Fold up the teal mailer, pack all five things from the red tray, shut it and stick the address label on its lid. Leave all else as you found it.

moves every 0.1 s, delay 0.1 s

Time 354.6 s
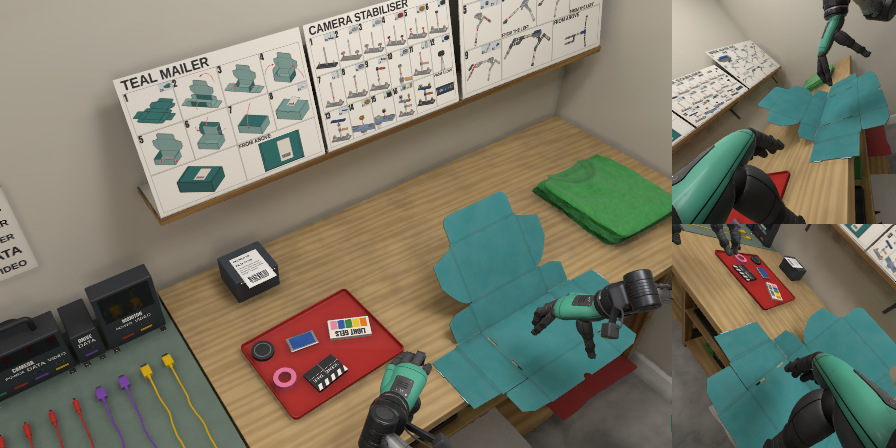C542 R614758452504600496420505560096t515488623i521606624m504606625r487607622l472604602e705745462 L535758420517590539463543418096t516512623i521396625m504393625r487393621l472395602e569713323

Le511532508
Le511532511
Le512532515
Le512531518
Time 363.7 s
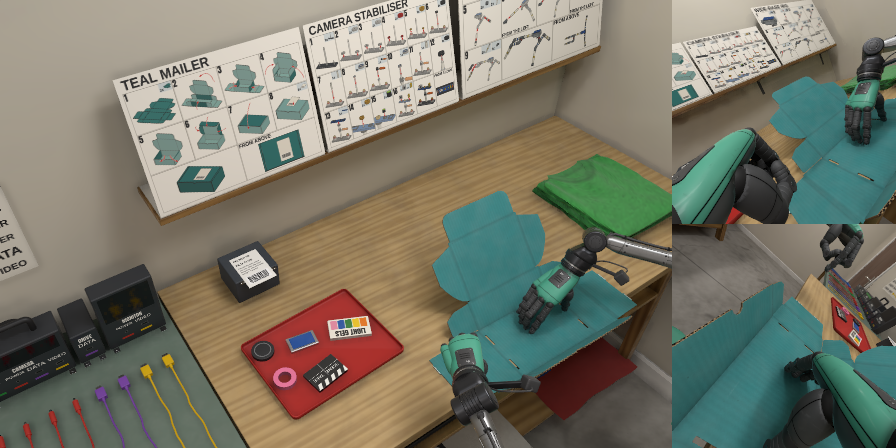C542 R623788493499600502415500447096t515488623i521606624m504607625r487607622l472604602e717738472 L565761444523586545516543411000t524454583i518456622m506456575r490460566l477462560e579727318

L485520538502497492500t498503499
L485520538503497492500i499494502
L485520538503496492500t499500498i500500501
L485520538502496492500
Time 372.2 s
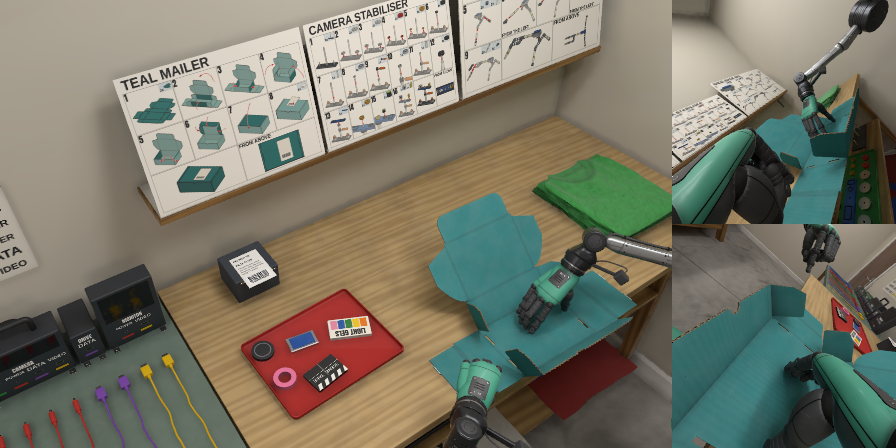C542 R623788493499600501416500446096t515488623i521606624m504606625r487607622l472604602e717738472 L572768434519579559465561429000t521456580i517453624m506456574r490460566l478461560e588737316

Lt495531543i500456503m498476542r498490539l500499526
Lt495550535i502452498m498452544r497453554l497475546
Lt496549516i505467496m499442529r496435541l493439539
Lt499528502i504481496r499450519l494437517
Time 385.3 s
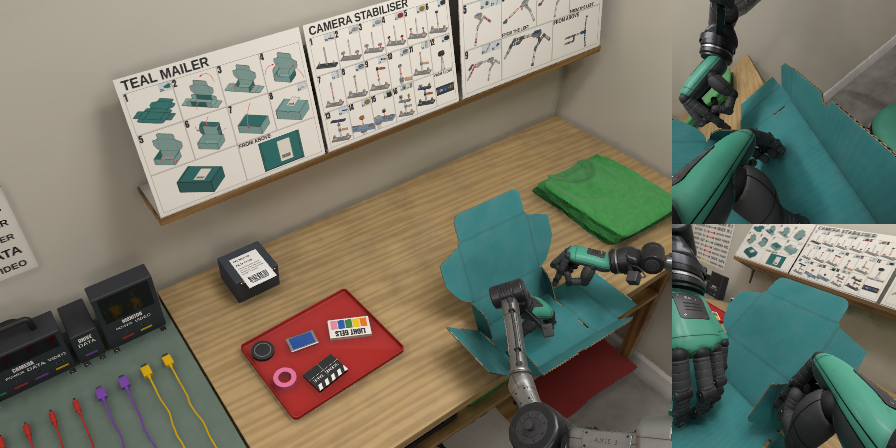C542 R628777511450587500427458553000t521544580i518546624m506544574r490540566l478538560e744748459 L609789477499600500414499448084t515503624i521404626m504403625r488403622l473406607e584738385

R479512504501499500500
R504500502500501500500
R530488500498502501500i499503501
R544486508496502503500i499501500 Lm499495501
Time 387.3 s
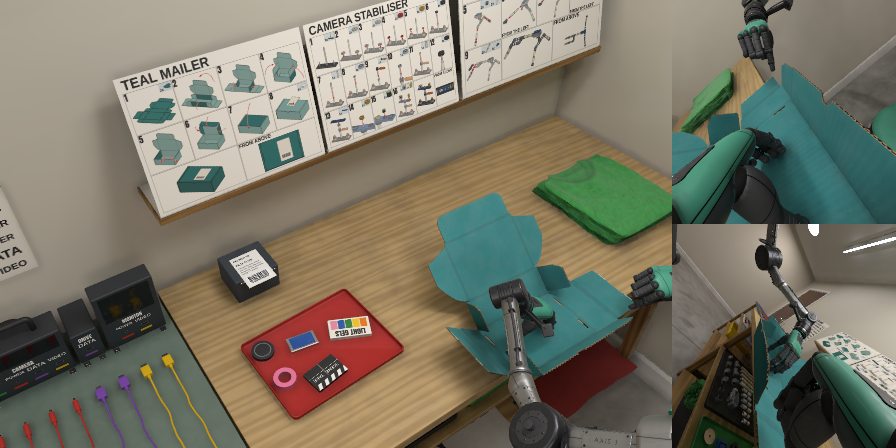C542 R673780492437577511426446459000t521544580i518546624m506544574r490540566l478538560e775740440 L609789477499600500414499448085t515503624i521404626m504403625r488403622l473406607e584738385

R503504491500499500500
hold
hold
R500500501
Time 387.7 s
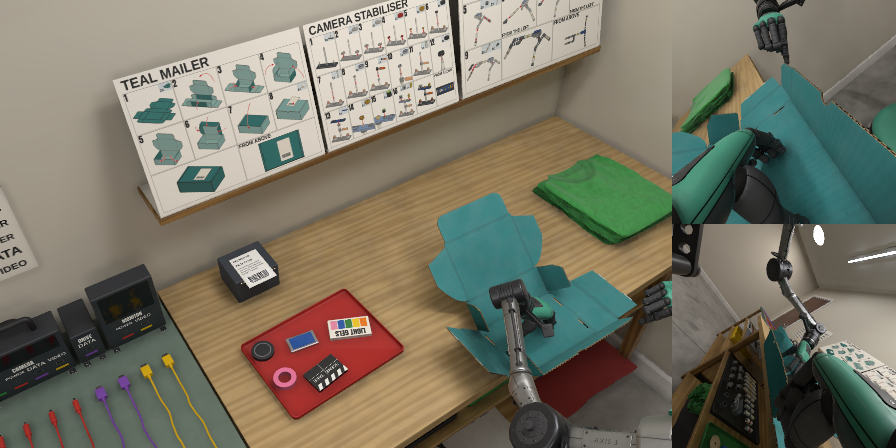C542 R676783486437577511428447456000t522544580i518548625m506544574r490540566l478538560e778739435 L609789477499600499414499448085t515503624i521404626m504403625r488403622l473406607e584738385

Lm499495501
R494502497
R483506492
R477505494
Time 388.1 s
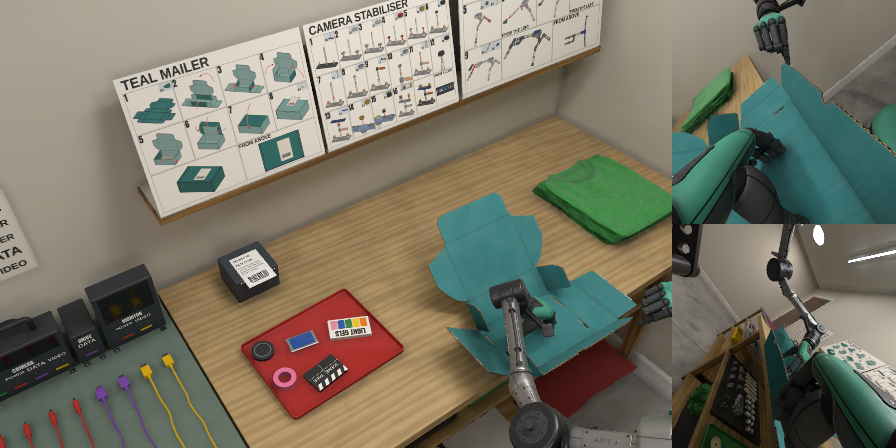C542 R674783484437577511428447456000t522544580i518548625m506544574r490540566l478538560e777739435 L610789477499600499414499448085t515503624i521404626m504403625r488403622l473406607e584738385

R478499502 Lm499495502
R481492512
R484488521e488501520
R483486523e487501522
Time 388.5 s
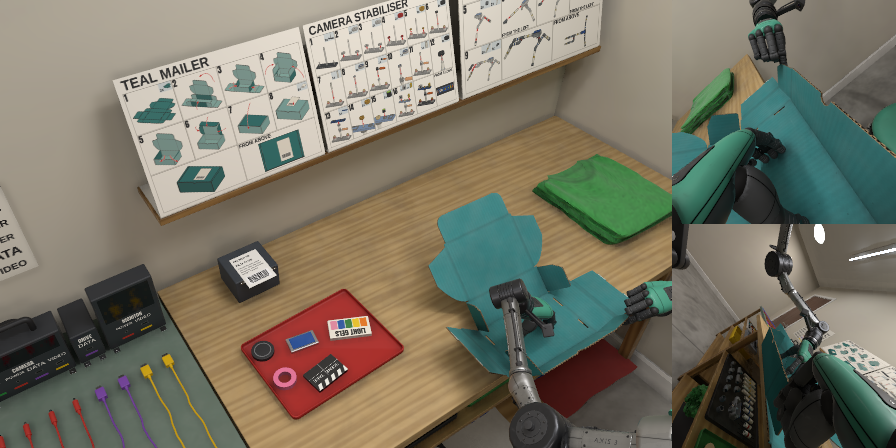C542 R665782486437577511428447456000t522544580i518548624m506544574r490540566l478538560e773743439 L610789477499600500414499448084t515503624i521404626m504403626r488403622l473406607e584738385

R478487519i499500500e484503521
R473489512i499501500
R470490504
R470494495i499502501 Lm499495500
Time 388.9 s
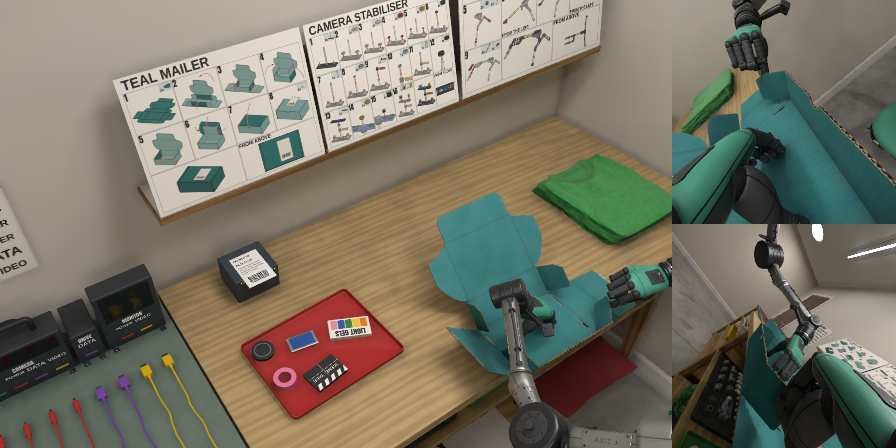C542 R655777493437577511428447456000t522544580i518546624m506544574r490540566l478538560e766744448 L610789477499600500414499448084t515503624i521404626m504403626r488403622l473406607e584738385

R471499488i499503501
R474503483
R478505478i499503501
R484508475i499503501 Lm500496501
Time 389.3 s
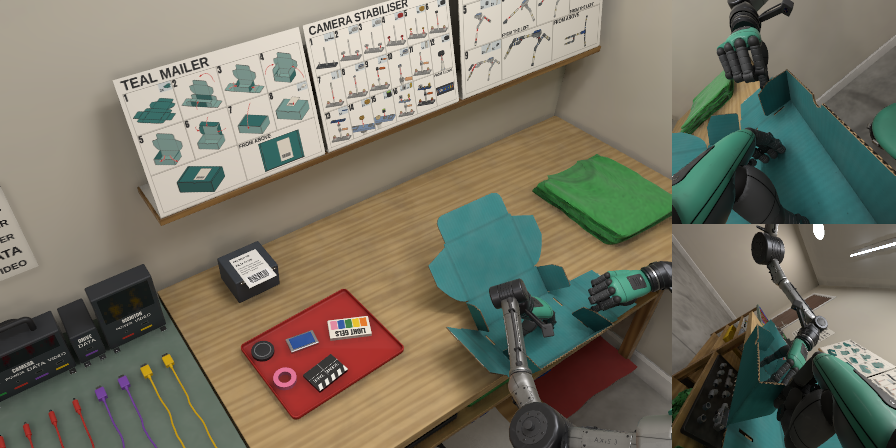C542 R643777487437577511427447456000t522544580i517547624m506544574r490540566l478538560e760747450 L609789477499600500414499448085t515503624i521404626m504403625r488403622l473406607e584738385

R490512473i499503501
R497507488
R506495515e501495506
R517488532e504490512
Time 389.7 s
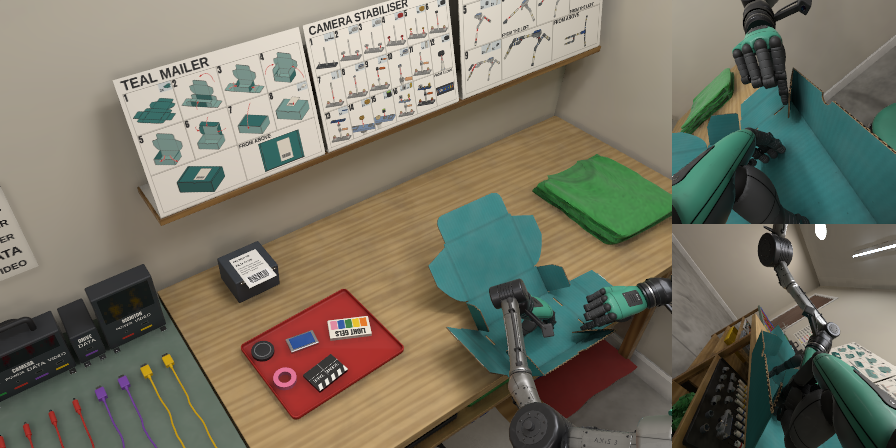C542 R640779480437577511427447456000t522544580i517550625m506544574r490540566l478538560e759749447 L609789477499600500415499448085t515503624i521404626m504403625r488403622l473406607e584738385

R527489535i500499500
R532489530498499497500i500498499
R534484526495499493500
R534479524493498490500
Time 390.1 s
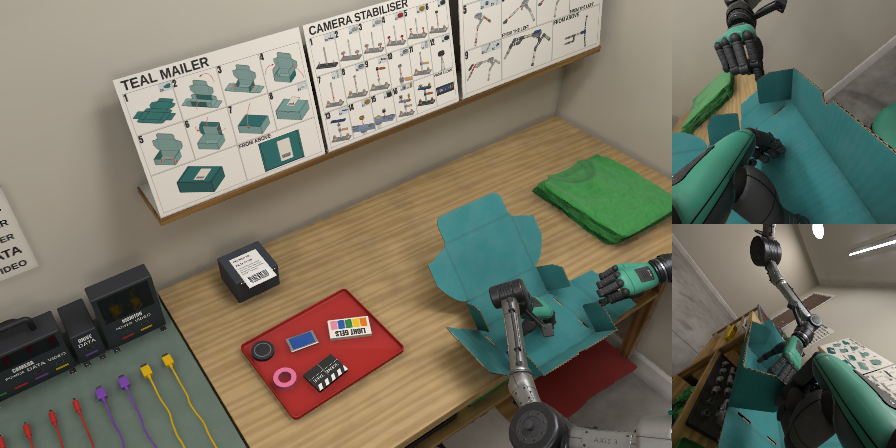C542 R652774493439579509426448457000t522544580i517548624m506544574r490540566l478538560e762744451 L609789478499600500415499448085t515503624i521404626m504403625r488403622l473406607e584738385

R533477523492498488500i500499500
R532481519491502491500i500498500
R532489512491509497500i500499500e523479496
R530497504491515503500i500501500 Lm499497501
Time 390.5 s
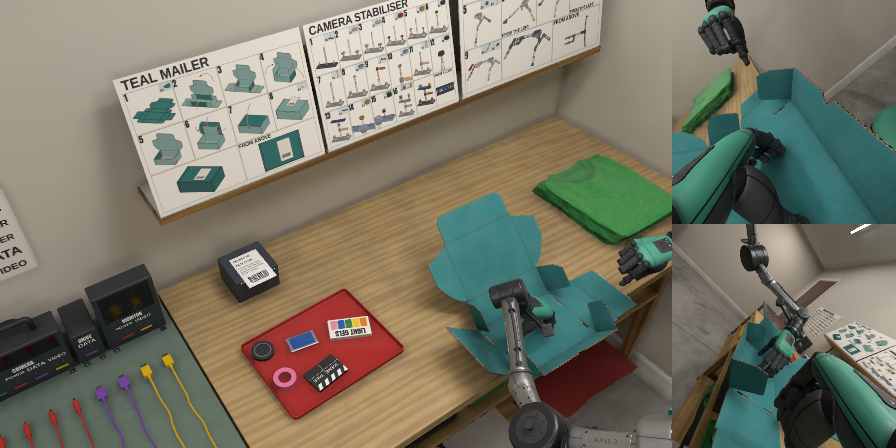C542 R667765501450586500419453464000t522544580i517547624m506544574r490540566l478538560e768734457 L609789478499600500415499448085t515503624i521404626m504403625r488403622l473406607e584738385

R525503499492518507500
R521506496494519509500i500501500
R520508495494519509500
R516506497495515507500i500502501
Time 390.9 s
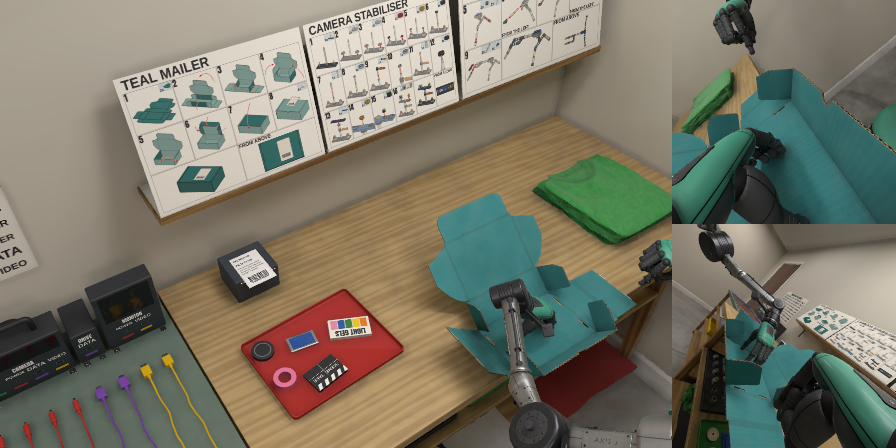C542 R677766501442581506419442491000t521544580i518546624m506544574r490540566l478538560e779731445 L610789477499600500415499448084t515503624i521404626m504403625r488403622l473406607e584738385

R508504499498508503500
hold
R499501501
hold
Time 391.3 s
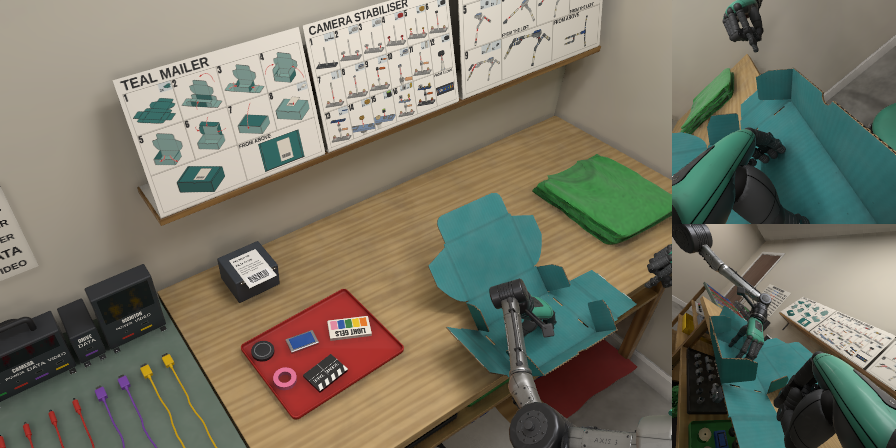C542 R680767500439578510421438502000t522544580i518548625m506544574r490540566l478538560e782734435 L610789477499600500415499448085t515503624i521404626m504403625r488403622l473406607e584738385

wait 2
Rt499500508i499509502m500500504r500500501
Rt498493528i499522505m499503521r500499513l500499505 Lm500496501
Rt495470542i501543503m498523542r499511539l500501526
Rt495451535i502546500m498554545r498547553l497525546
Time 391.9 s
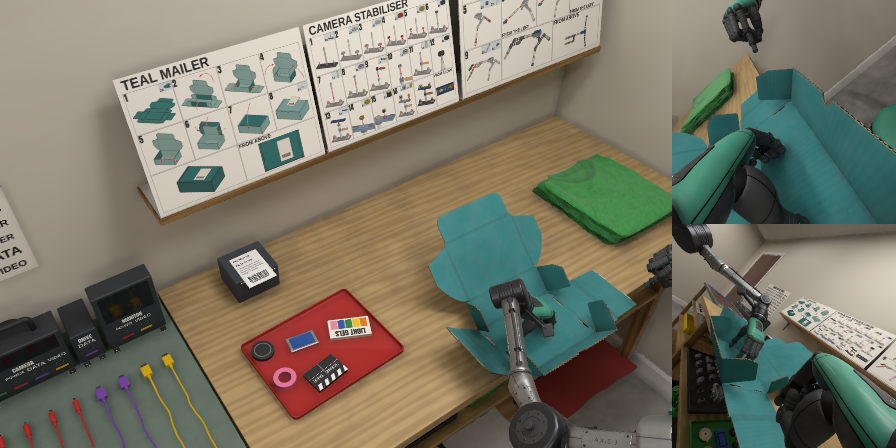C542 R680767500439579509421438501000t521544589i517554626m506543580r490539569l478538560e782734435 L610789477499600500414499448084t515503624i521404626m504403625r488403622l473406607e584738385

Rt496451517i503537496m499553530r498564541l493559539
Rt498470502i503521495m500537509r499549518l492560519
Rt499487498m500519500r500529500l497542498
Rt500495499r500512498l500517494
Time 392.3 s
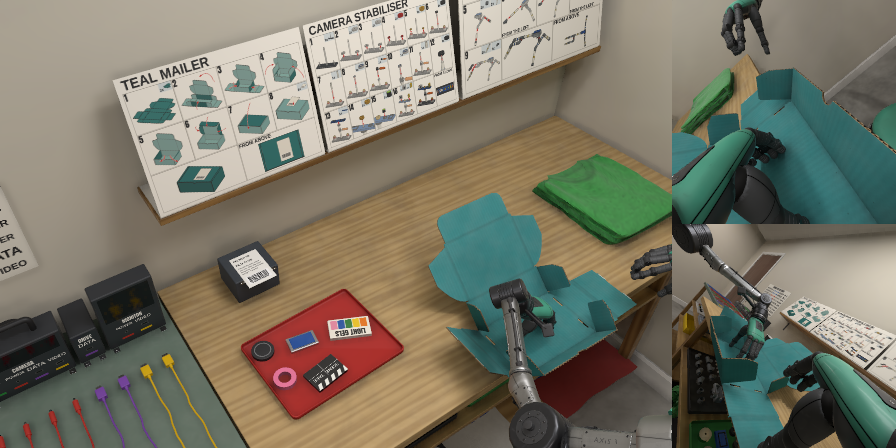C542 R680767500439579509421439501091t515493624i520601626m504597626r488595623l472587609e782734435 L610789478499600500415499448085t515503624i521404626m504403625r488403622l473406607e584738385

Rl502507496
hold
hold
Lm500497501
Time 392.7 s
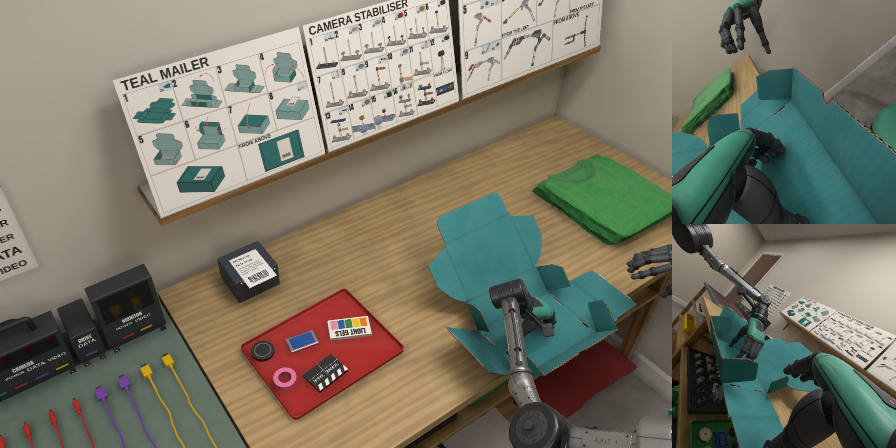C542 R680767500439579509421439501096t515488623i521602625m504606625r488607622l473602604e782734435 L610789478499600500415499448085t515503624i521404626m504403625r488403622l473406607e584738385

hold
hold
hold
R500500501
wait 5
Lm500497500
R499504500500501501500t500510501i500497500m500494500r500494500l499494503
R499512498500502503500t500516501i500491500m500488500r500489500l499490505
R499517497500503504500t500515501m500487500r500488500l500489505
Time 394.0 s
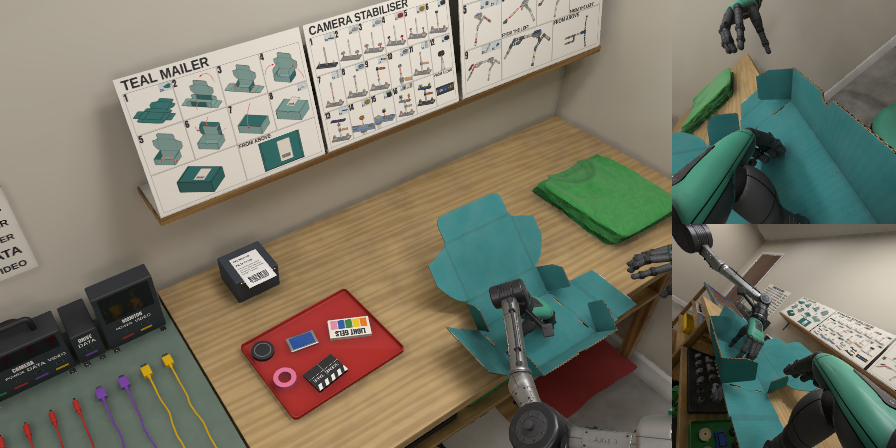C542 R680768500438578510422438502096t515490623i521601626m504605625r488606622l473600605e782734435 L609789478499600500415499448085t515503624i521404626m504403625r488403622l473406607e584738385

R499518497501503505500t500513500i501495498m500488500r500488500l500488502 Lm499497501
R499518498501504505500t499513500i501493499m500488500r500488500l500489501e491514486 Lm499497502
R500519498500504504500t499514500i500489500m500488500r500488500l500490500
R500520498500503503500t500513500i500487500m500488500r500488500l500490499
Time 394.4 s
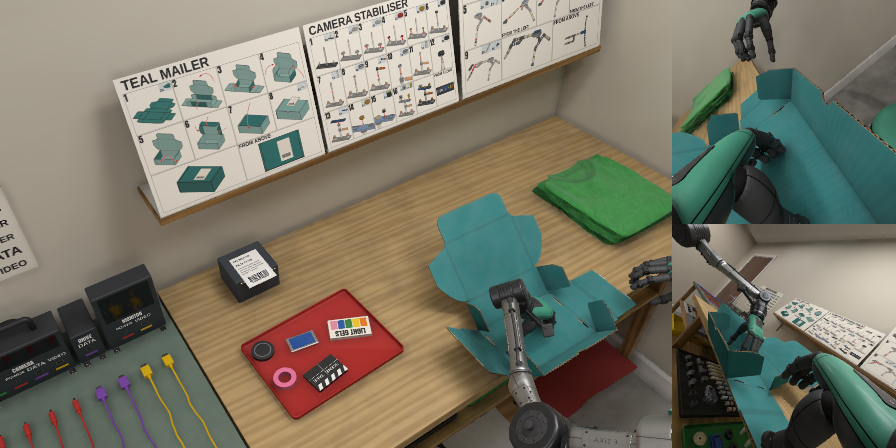C542 R680775499434574513426433505067t515508624i521591625m504589625r488590622l473583610e778741428 L610789477499600499415499448085t515503624i521404626m504403625r488403622l473406607e584738385

R498520498500502503500t500510500i500488500m500488500r500488500l500489500
R496520500500502502500t500509500i500488500m500488500r500488500l500496500 Lm500497501
R494521502500501501500t500507500i500488500m500489500r500489500l500496500
R492517504t501506499i500496500m500499500r500495500l500500499
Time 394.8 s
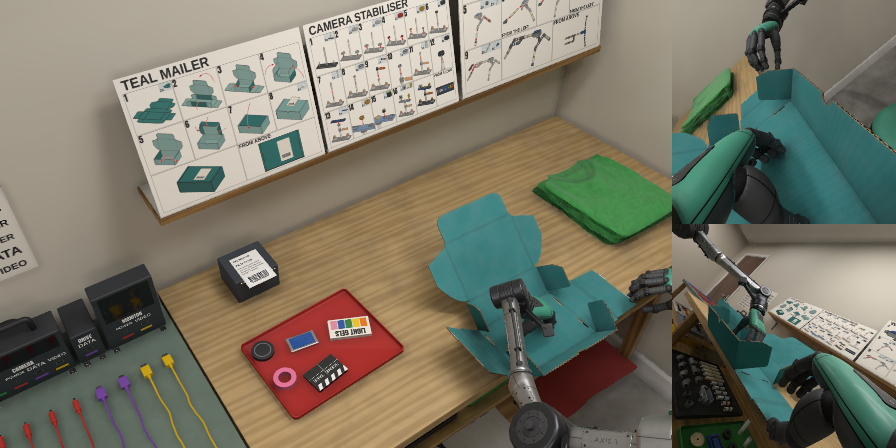C542 R679783498431571516430429508038t515522624i521575625m504574625r488575622l472572609e773747424 L610789477499600500415499448084t515503624i521404626m504403625r488403622l473406607e584738385

R492511508t500499500i500498500m500499500l500498500
R493506511t500502500i500498500m500499500r500498500l500499500
R494503511t501511497i500492498m500494499
R495502510t500499500i500499500m500499500
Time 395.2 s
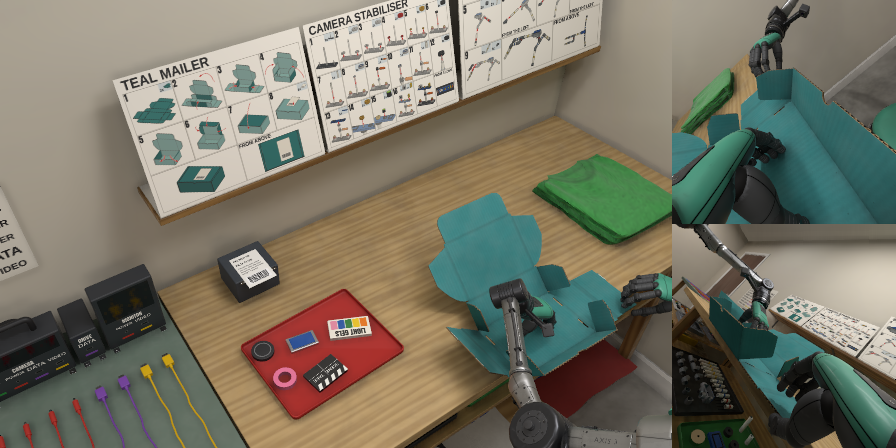C542 R676789501431570516430429508029t515526624i521569625m504570625r488570622l472571609e768750426 L610789478499600500415499448084t515503624i521404626m504403625r488403622l473406607e584738385

R495502510t500506498i500497499m500499499r500495500l500495500
R494502511t499494502i500502501m500500501r499500500l500499500e495501511
R494502511r500501500e495501511
R496497509500499499500l500502500e499498510
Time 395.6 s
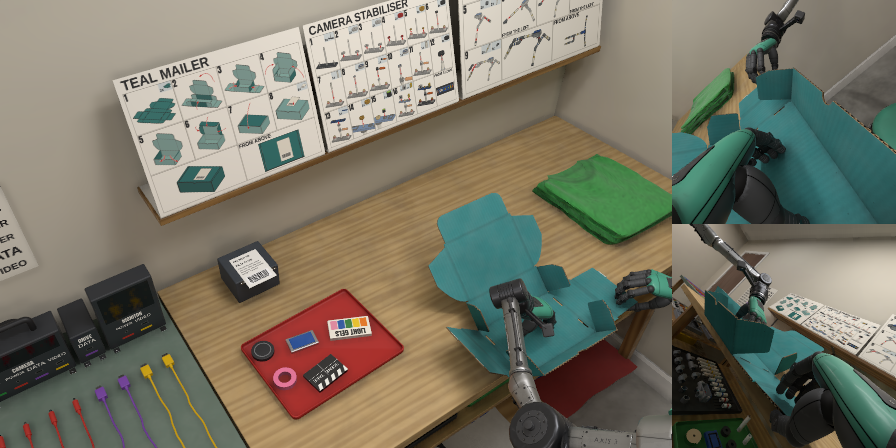C542 R673790505431570516430429508021t516530623i521565625m504567625r488565622l472567609e766751430 L610789478499600500415499448085t515503624i521404626m504403625r488403622l473406607e584738385

R499488504500497498500t500498500e506493510
R500480501500493496500e512486516
R498473500500488493500
R495469499500485491500
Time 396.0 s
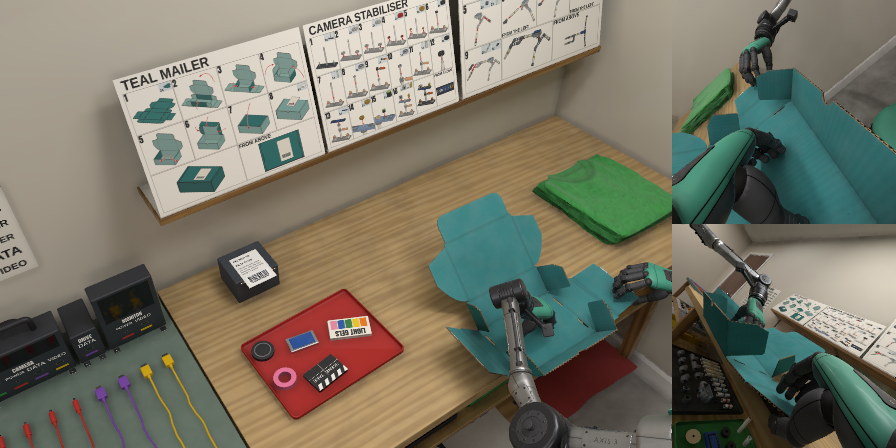C542 R673785507432573513427431504027t515525625i521567625m504567626r488568622l472569609e767748436 L610789478499600500415499448084t515503624i521404626m504403625r488403622l473406607e584738385

R492469498500484490500t500501500
R488470494501484489500t500502500
R483469491502485488500
R479470488503487488500t500503500
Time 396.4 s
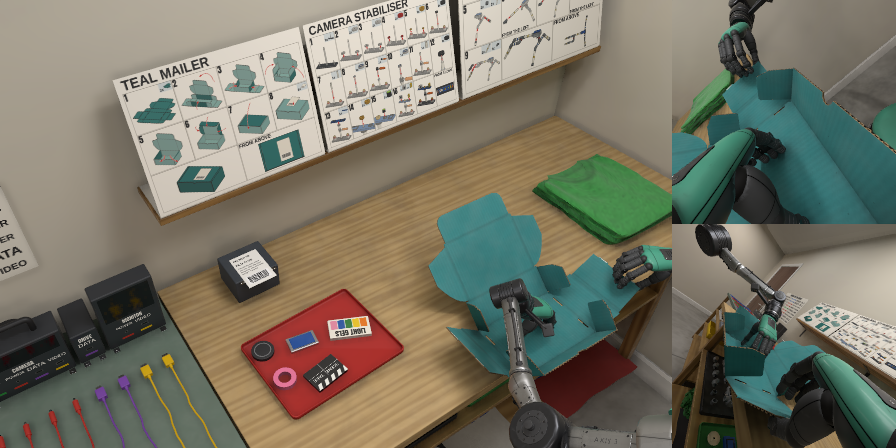C542 R669772505443582499419443485028t515524625i521567625m504567626r488568622l472569609e770738450 L610789478499600500415499448084t515503624i521404626m504404625r488403622l473406607e584738385

R475472485503489488500t500504500
R473475483504491488500
R470478482504492488500
R468483481504493489500t501503499
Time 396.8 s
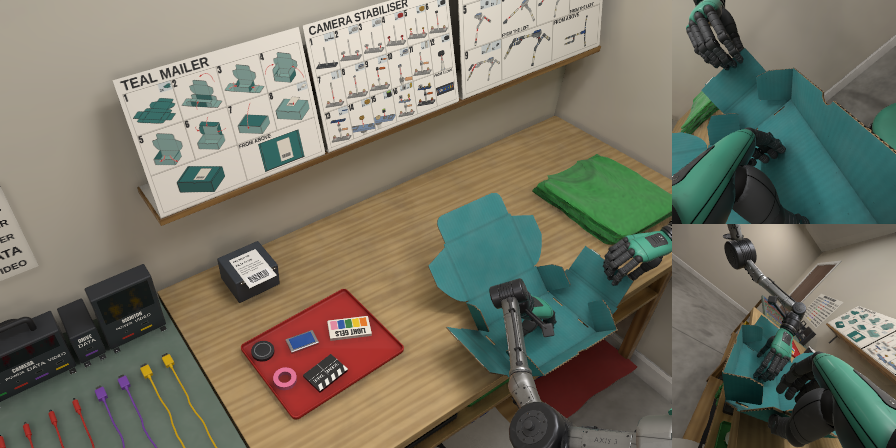C542 R660761498460591495414460469026t514526625i521567625m504567626r488568622l472569609e766731462 L610789478499600500415499448084t515503624i521404626m504404625r488403622l473406607e584738385

R466488480505493490500
R465492479505494491500
R464496478504496493500
R480499488501499497500
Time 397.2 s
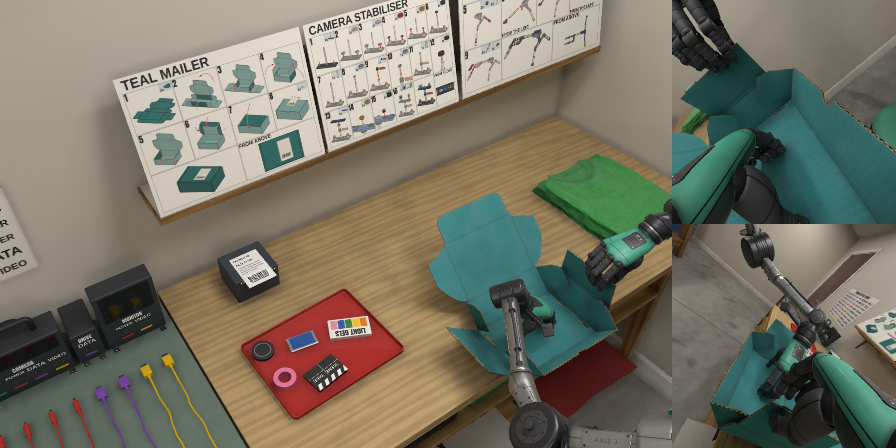C542 R646756489475597498412477458025t515527624i521567625m504567626r488568622l472569609e752732471 L610789478499600500415499448084t515503624i521404626m504403625r488403622l473406607e584738385

R508501505499502502500e511496498
R528502518497503507500e531492491
R534503522496504509500
R534503523496505509500
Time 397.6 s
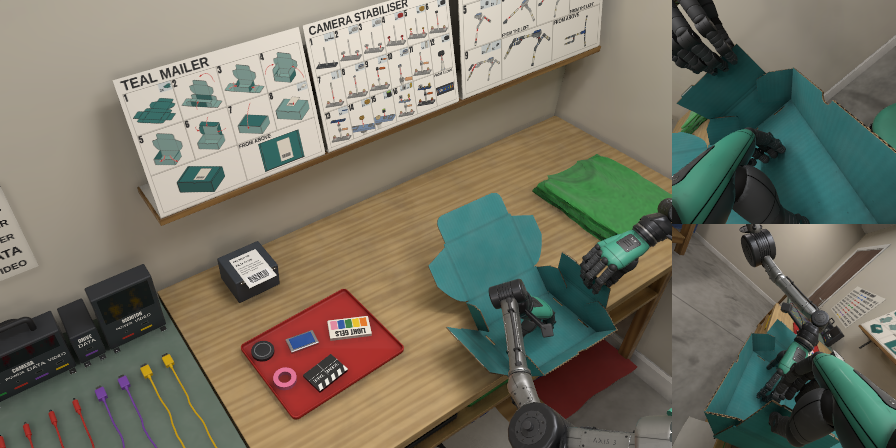C542 R646756489474597498412476459024t515528624i521567625m504567626r488568622l472569609e754731471 L609789478499600500414499448085t515503624i521404626m504403625r488403622l473406607e584738385

R532502522496505509500t500500499
R529495520496505507500t500499500
R526484517497503505500
R519482513
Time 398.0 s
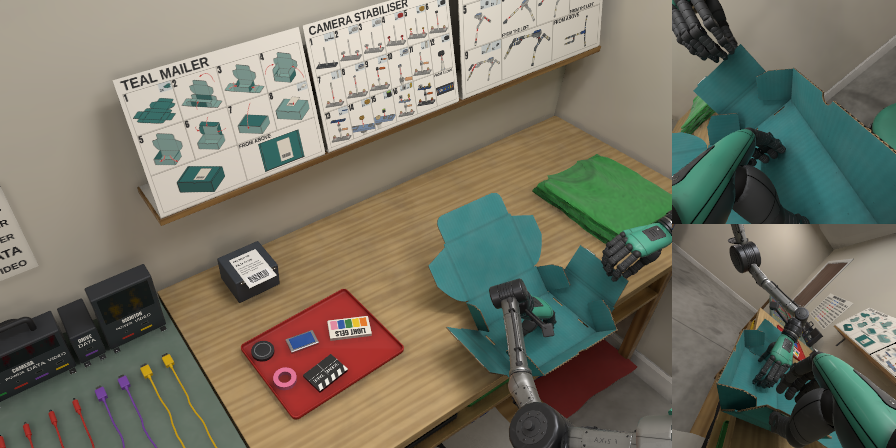C542 R660755498462592495414462467024t515528624i521567625m504567626r488568622l472569609e766727465 L610789478499600500415499448085t515503624i521404626m504403625r488403622l473406607e584738385

hold
R501499502500501500500
hold
hold
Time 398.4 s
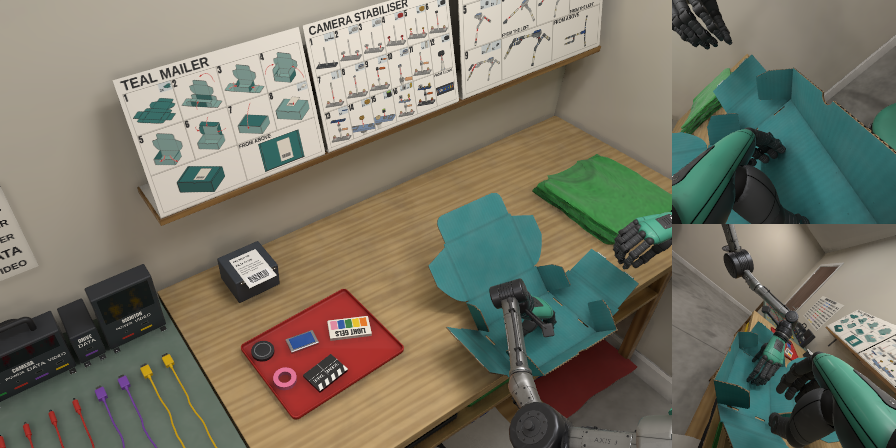C542 R665750501459591495414460468025t515527624i521567625m504567626r488568622l472569609e769725464 L610789478499600500415499448085t515503624i521404626m504403625r488403622l473406607e584738385

R500500501
R495501497501500496500t500499500i500501500m500501499r500501500l500501500 L499496499t500493500i500505500m500505500r500504500l500507502e496494501
R486503490503500490500 L498478498t500487500i500511500m500511500r500510500l500512502
R479504485505500486500m500501500 L498461499t500487500i500511500r500511500l500513501
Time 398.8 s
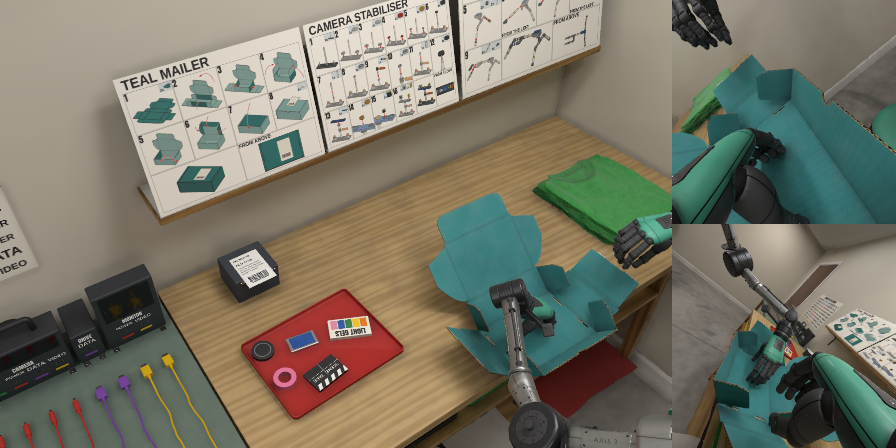C542 R664751501461592495413462469025t515527624i521567625m504567625r488568622l472569609e769724464 L609788477498600499415498448083t515502624i521405626m504403626r488404622l473407608e583737385

R478504482506500485500l500501500 L497454499t500488500i500511500m500511500r500511500l500508499
R478504482506500486500 L492458499499501500500t500488500i500511500m500512500r500511500l499509499
R479506482506500486500 L483463501499503499500t500489500i500511500m500512500r500512500l500505500
R481512485506501488500 L471474503499506499500t500490500i500512500m500512500r500512500l500506500
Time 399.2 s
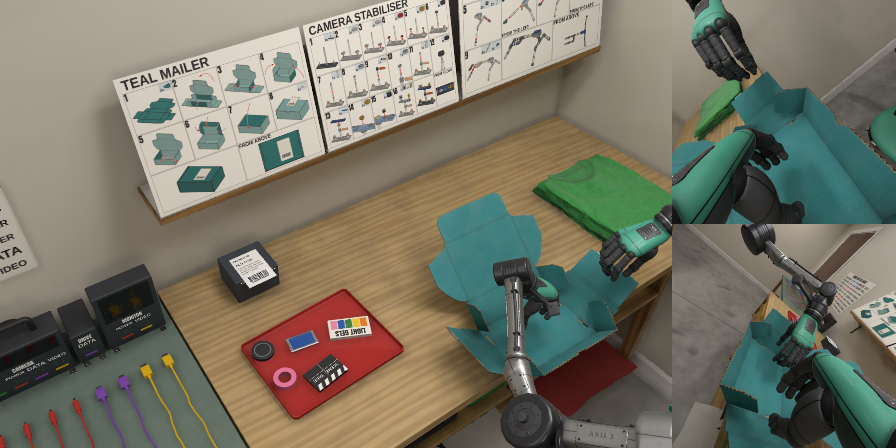C542 R656753494482598503407484466027t515526624i521568625m504568625r488569622l472570609e761725470 L608771477497600498414497449053t515486624i521419626m504418625r488418622l473422609e579732386

R485518489504501491500 L462485504500509498500t500492500i500505500m500505500r500506500l500505500
R491524493502500494500 L458492505500511498500t500498500i500506500m500505500r500506500l500504500
R497527497 L456495505499511498500t500498500m500504500
R501529499 L463505504499509499500m500502500
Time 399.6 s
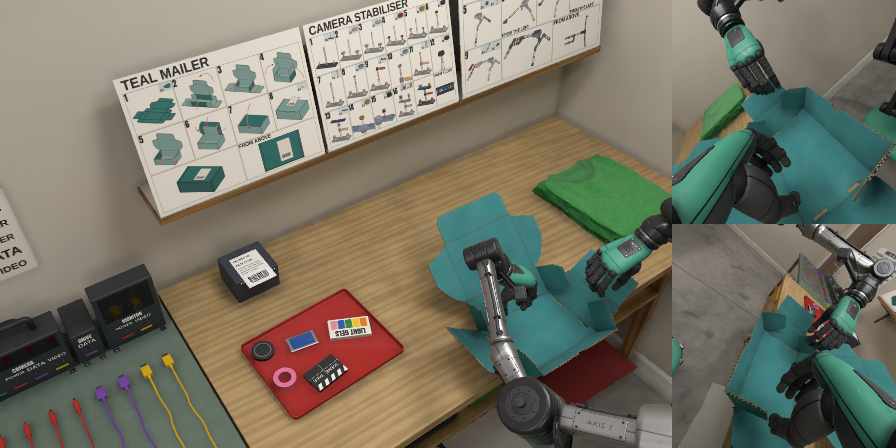C542 R650761489497600509406500467027t515526624i521568625m504568625r488569622l472571609e752728473 L592763478500600498409499459032t515476624i521429626m504428625r488429622l472429609e578725391

R501529500 L476521503500506500500t500492498i500506498m500503499
R500525500 L487528501500503500500t500499500i500501500m500501500
R500520499 L494523500i500499500
R500516499 L498516500t500503501
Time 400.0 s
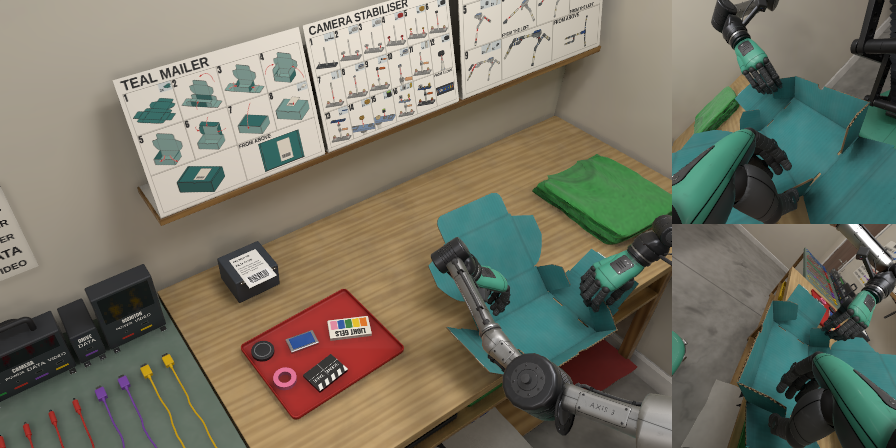C542 R650773489497600509406500466027t515526624i521568625m504568625r488569622l472571609e752732471 L581770480502600497405501469023t515472623i521435625m504432625r488432622l473430609e581721399

R501514499 L501514500
R500510500 L501511500
hold
L500501500
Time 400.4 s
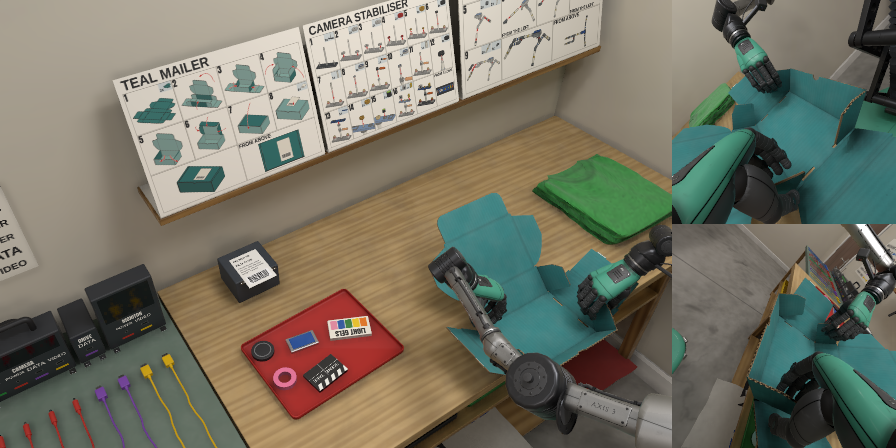C542 R650779489497600509406500467027t515526624i521568625m504568625r488569622l472571609e752733469 L581776480501600497405500469027t515475624i521432625m504432625r488432622l473430609e583722400

hold
hold
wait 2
L500499499
hold
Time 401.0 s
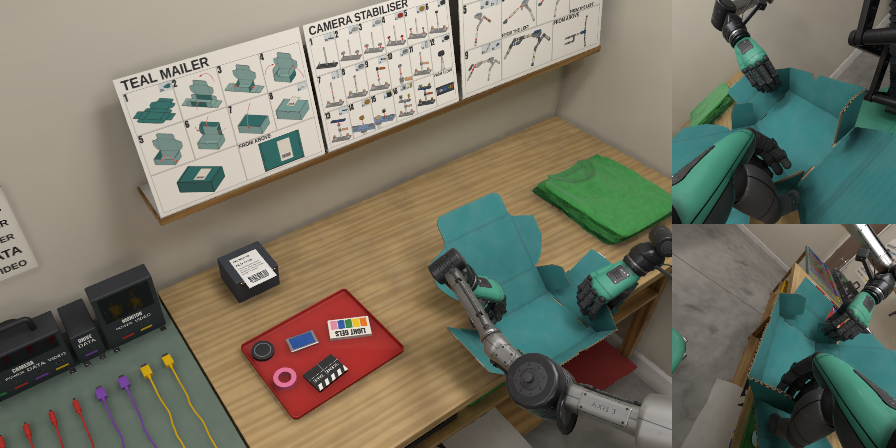C542 R650779489497600509406500467027t515526624i521568625m504568625r488569622l472571609e752733469 L581777480501600497405500469028t515475624i521432625m504432625r488432622l473430609e583722400

hold
hold
Rt500504500i500495500m500495500r500495500l500495500 Lt500495500i500505500m500505500r500506500l500505500
hold
Rt500504500i500495500m500494500r500495500l500495500 L500499500t500495500i500505500m500505500r500506500l500505500
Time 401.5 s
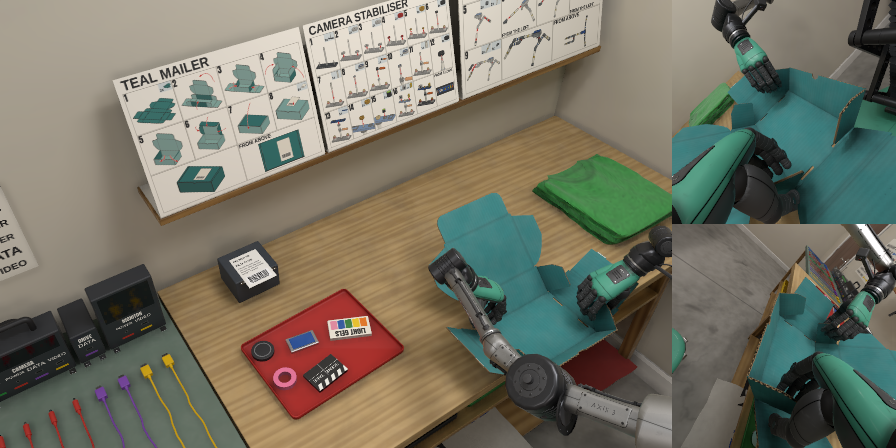C542 R650779489497600509406500467026t515527624i521567625m504567626r488568622l472570609e752733469 L581776479501600497405500469026t515474624i521433625m504433625r488433622l472430609e583722399

Rt500504500i500495500m500494500r500495500l501495500 Lt500496500i500505500m500505500r500506499l500505500
Ri500495500m500494500r500495500l501495500 Lt500496500i500505500m500505500r500506500l500505500
Rt500503500i500495500m500494500r500495500l500495500 Lt500496500i500505500m500505500r500506500l500505500
Rt500503501i500494500m500494500r500495500l500495500 Lt500496500i500505500m500506500r500505500l500505500
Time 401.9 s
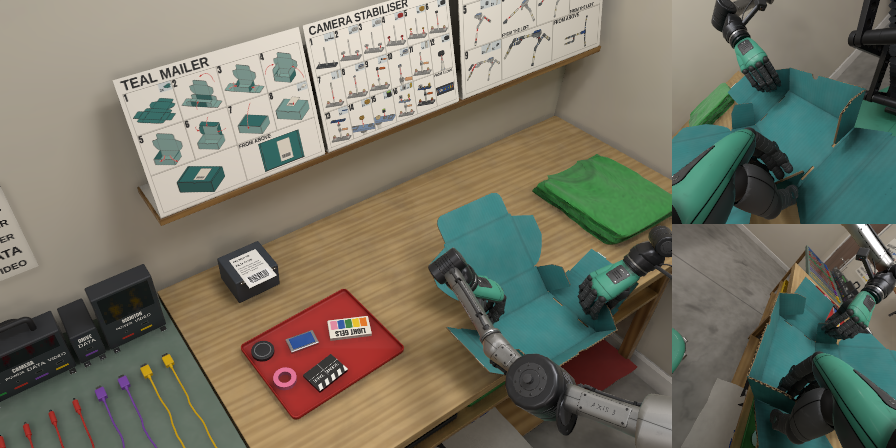C542 R650779489497600509406500467013t515532624i521560626m504559626r488561622l473563609e752733469 L581776479501600497405500469013t515468624i521440625m504440626r488441622l472437609e583722399

Rt500504500i500494500m500494500r500495500l500495500 Lt500496500i500505500m500505500r500506500l500505500
Rt500504500i500494500m500494500r500495500l500495500 Lt500496500i500505500m500506500r500505500l500505500
Rt500506500i500495500r500494500l500495500 Lt500496500i500506500m500505500l500505500
Lt500495500
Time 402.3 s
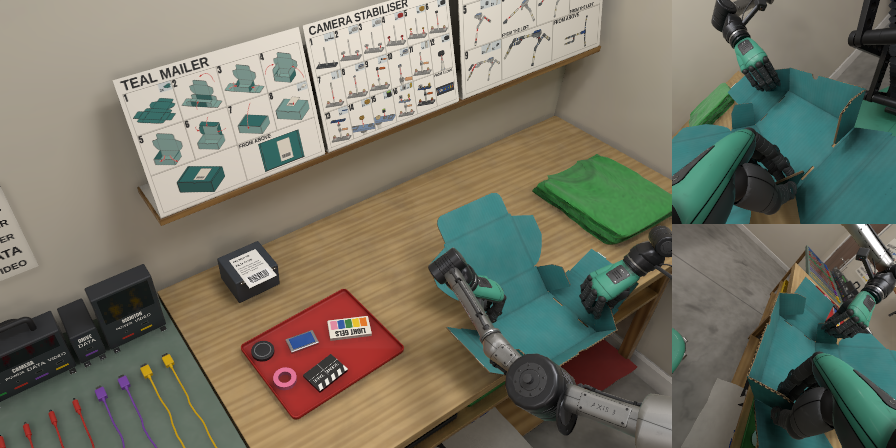C542 R650779489497600509406500467003t515535624i521554626m504552626r488555622l472557609e752733469 L581776480501600497405500469003t515463624i521445626m504446626r488448622l472443609e583722399

Rt500506498i499496498m500498498r500493500l500494500 Lt500494498i500503499m500501499r500504500l500506500
Rt501512495i499493497m501496497 Lt501487495i500505497m500502498
Rt502517493i499491496m501495497 Lt502482492i499508496m500504497
Rt502517493r500497498 Li499506497r501503498l501501500
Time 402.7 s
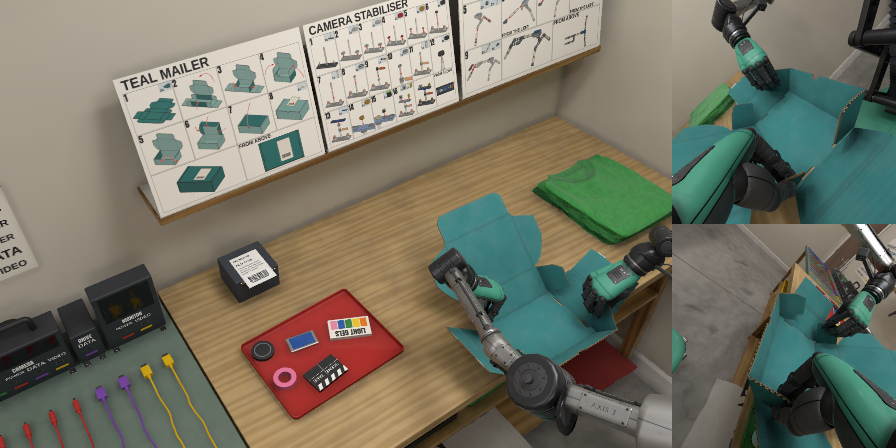C542 R650779489497600509406500467000t515536625i521552626m504551625r487548622l472551609e752733469 L581776479501600497405500469000t515463625i521449626m504448625r487451623l472450609e583722399

Rt502518493i499490496m500495498 Lt502479493i499508497m500505499r501504498
Lt502480493
Rt501517494 Lm501504499r500502499
hold
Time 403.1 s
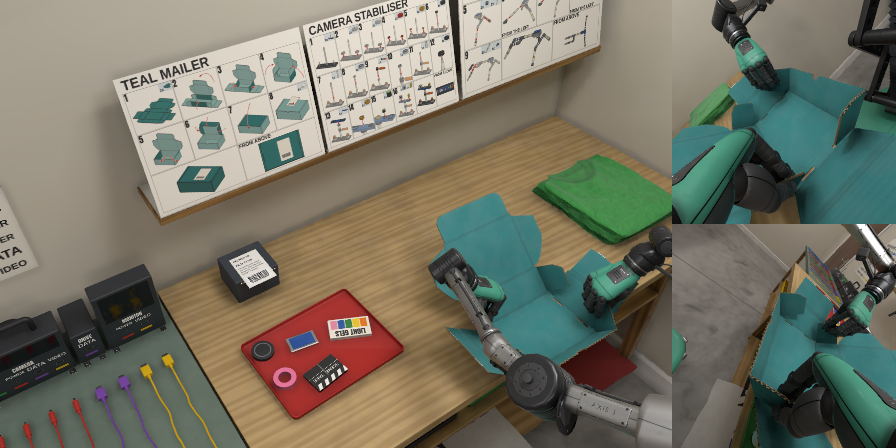C542 R650779489497600509406500466000t515537624i520551625m504550625r487548621l472549609e752733469 L581776479501600497405500469000t515463625i520450625m503450626r488451622l473451609e583722399

R498501502500498500500 L501501498502499501500
R493504505499495500500 L505503495506497503500
R490507507497493499500 L509506491509494504500
R490510507496492497500 L511508489512493504500e485521457
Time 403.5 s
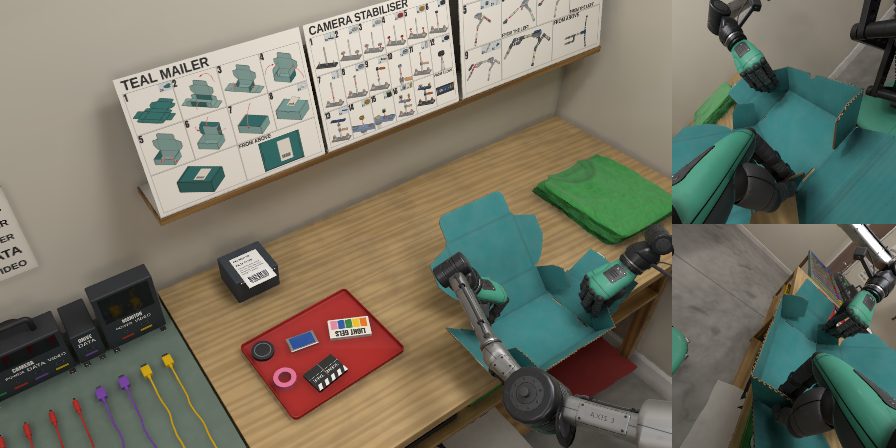C542 R648780491496600507408499462000t515537624i520551625m504550625r487548621l472549609e750734470 L582777479498600503406499466000t515463625i520450625m504450625r487451622l473451609e580725395

R491511506495492497500 L511511490513492505500
R492512505495492497500 L512513490514492506500
R495511504497494498500 L511514491516494507500
L508515491518497508500
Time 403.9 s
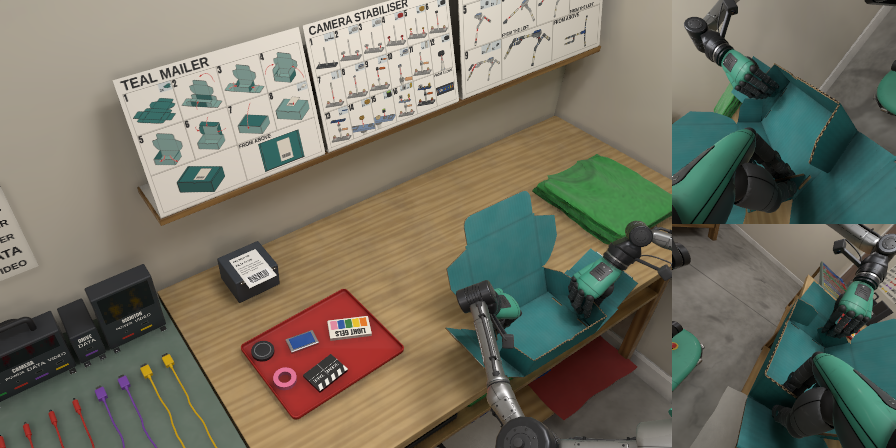C542 R645783493500600500413500451000t515537624i520550625m504550625r487548622l472549609e740736472 L587780475488597523410499455000t515463625i520450625m504450625r487451622l473451609e575733376

R499504500 L504513492518499508500
L502510494515500507500
Ri500492497m500496498 L501508497513500507500
L501507498512500506500
